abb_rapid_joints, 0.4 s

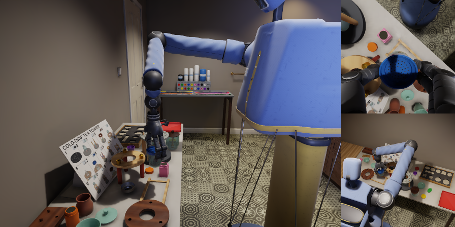R joints 101 8 -116 108 -64 3 65, 621 101 188, -1 -1 -100, -55 84 -1, 68, tips 0 -47 177, 15 45 178, -15 44 178. Torso joints 784. Base. Camera 517 1047 661, 3 -96 -27, -100 -2 -1
MoveAbsJ [100.5,7.9,-115.9,108.3,-64.4,2.7,65.5], vmax, fine, tool0;
g_MoveTo 68.3;
Set_thumb [0.0,-46.6,176.5];
Set_index [15.2,44.9,178.3];
Set_middle [-15.2,43.5,177.8];
Set_torso [784.2];
Set_base [0.0,0.0,0.0];

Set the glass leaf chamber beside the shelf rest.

MoveAbsJ [93.8,4.6,-120.1,103.0,-60.3,-2.9,63.5], vmax, fine, tool0;
g_MoveTo 53.3;
Set_thumb [0.0,-27.8,173.5];
Set_index [15.2,28.8,176.1];
Set_middle [-15.2,29.2,175.8];
Set_torso [785.5];
